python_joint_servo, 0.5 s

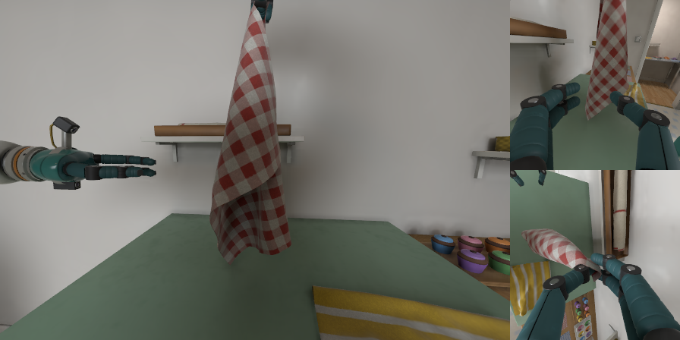R joints 130 35 -71 67 93 -89 61, 539 32 1338, 57 14 -81, 82 -1 57, 0, tips 0 -5 145, 12 2 148, -12 1 146. L joints 29 64 -15 87 147 -61 10, 499 259 1056, 31 -95 -9, -95 -31 0, 43, tips 0 31 145, 12 -30 146, -12 -30 147. Torso joints 487. Base. Head 6 9. Camera 200 9 1104, 98 10 -15, 10 -100 0
right.servo_j([2.268, 0.619, -1.241, 1.169, 1.616, -1.549, 1.058])
right.gripper.move(0.000)
right.move_thumb(0.000, -0.005, 0.145)
right.move_index(0.012, 0.002, 0.148)
right.move_middle(-0.012, 0.001, 0.146)
left.servo_j([0.500, 1.117, -0.259, 1.516, 2.567, -1.062, 0.168])
left.gripper.move(0.043)
left.move_thumb(0.000, 0.031, 0.145)
left.move_index(0.012, -0.030, 0.146)
left.move_middle(-0.012, -0.030, 0.147)
torso.move(0.487)
base.move(0.000, 0.000, 0.000)
head.move(0.099, 0.150)

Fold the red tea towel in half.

right.move_thumb(0.000, 0.018, 0.132)
right.move_index(0.012, -0.017, 0.137)
right.move_middle(-0.012, -0.016, 0.137)
